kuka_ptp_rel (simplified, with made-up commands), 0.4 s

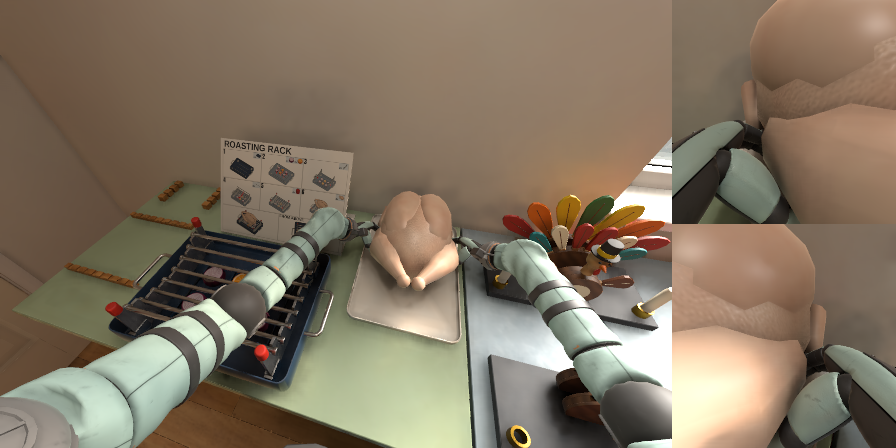R joints 51 23 -25 50 82 -52 23, 662 -119 48, -8 59 -80, 99 11 -2, 67, tips 18 1 105, 16 82 105, 5 80 105. L joints 53 12 -15 46 69 -55 23, 664 60 46, -10 -58 -81, -99 13 3, 63, tips 19 -5 103, 16 -81 105, 3 -82 106. Torso joints 254. Base. Head 16 37. Camera 150 23 624, 69 22 -69, 27 -96 -3

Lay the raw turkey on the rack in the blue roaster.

R: PTP_REL {A1 0.23, A2 0.36, A3 -0.03, A4 0.91, A5 -0.21, A6 -0.78, A7 1.38}
R: GRIP(62.2)
R: SET_thumb({thumb_x -1.6, thumb_y 3.2, thumb_z -0.7})
R: SET_index({index_x 1.6, index_y -0.7, index_z 0.6})
R: SET_middle({middle_x 0.1, middle_y 1.1, middle_z 0.3})
L: PTP_REL {A1 -0.03, A2 0.37, A3 -0.05, A4 1.40, A5 -0.17, A6 -1.15, A7 1.61}
L: GRIP(68.5)
L: SET_thumb({thumb_x -1.2, thumb_y 1.0, thumb_z 1.0})
L: SET_index({index_x -3.2, index_y -0.2, index_z -0.6})
L: SET_middle({middle_x -0.9, middle_y 1.3, middle_z -0.6})
